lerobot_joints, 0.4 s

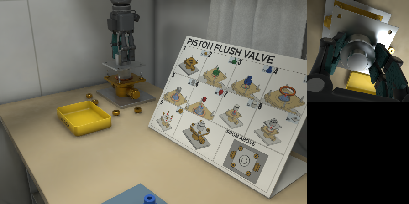R joints 120 -13 38 63 -30 -63 44, 846 216 169, 0 1 -100, 2 -100 -1, 53. Torso joints 597. Camera 333 -757 437, 51 77 -38, 83 -55 0
{"j1.pos": 120.0, "j2.pos": -12.5, "j3.pos": 37.8, "j4.pos": 63.4, "j5.pos": -29.7, "j6.pos": -62.7, "j7.pos": 43.9, "grip.pos": 48, "t1.pos": 597.2}

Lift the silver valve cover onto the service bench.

{"j1.pos": 127.3, "j2.pos": -4.8, "j3.pos": 37.2, "j4.pos": 80.9, "j5.pos": -31.7, "j6.pos": -55.8, "j7.pos": 45.9, "grip.pos": 40, "t1.pos": 596.6}
